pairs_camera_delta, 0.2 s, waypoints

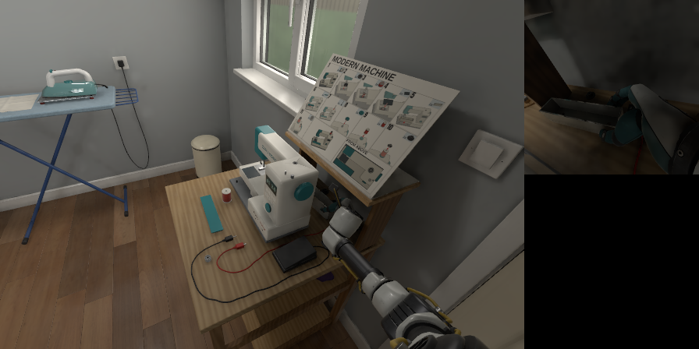R 264 125 920, -37 16 92, 87 -29 40, 45, tips 15 15 125, 24 75 126, 6 75 125, -10 40 66, -22 39 60. Base. Head -33 34. Camera 1415, 3 -79 -61

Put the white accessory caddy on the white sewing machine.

position x=+1 y=+0 z=-1 grip=-20 thumb thumb_x=+1 thumb_y=+25 thumb_z=-5 index index_x=-1 index_y=-13 index_z=-2 middle middle_x=+0 middle_y=-12 middle_z=-3 ring ring_x=+0 ring_y=+0 ring_z=-3 little little_x=+1 little_y=+1 little_z=-2 | base forward=+0 left=+0 turn_left=+0.0 | head pan=+0.2 tilt=+0.0
